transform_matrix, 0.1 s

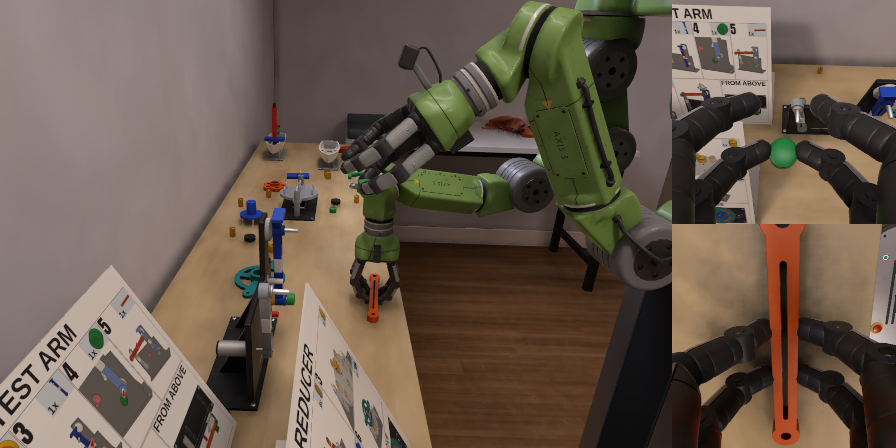R 480 -122 815, 0 -1 -100, -100 7 0, 12, tips 18 -13 146, 18 15 146, -18 14 146, -18 -14 145. L 539 217 1194, 79 1 -62, 1 -100 0, 33, tips 18 25 147, 18 -24 147, -18 -16 145, -18 16 145. Base. Camera 565 817 1375, 0 -92 -39, -100 -2 3
right matrix: -0.067 -0.998 0.001 0.480 -0.998 0.067 -0.005 -0.122 0.005 -0.001 -1.000 0.815; gripper: 0.012; thumb: 0.018 -0.013 0.146; index: 0.018 0.015 0.146; middle: -0.018 0.014 0.146; ring: -0.018 -0.014 0.145
left matrix: 0.618 0.006 0.786 0.539 0.002 -1.000 0.007 0.217 0.786 -0.003 -0.618 1.194; gripper: 0.033; thumb: 0.018 0.025 0.147; index: 0.018 -0.024 0.147; middle: -0.018 -0.016 0.145; ring: -0.018 0.016 0.145
base: 0.000 0.000 0.000

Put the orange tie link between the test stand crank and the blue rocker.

right matrix: -0.054 -0.999 0.004 0.481 -0.998 0.054 -0.015 -0.120 0.014 -0.005 -1.000 0.835; gripper: 0.000; thumb: 0.018 0.001 0.138; index: 0.018 -0.007 0.135; middle: -0.018 -0.007 0.136; ring: -0.018 0.007 0.135
left thumb: 0.018 0.024 0.147; middle: -0.018 0.001 0.138; ring: -0.018 -0.001 0.139
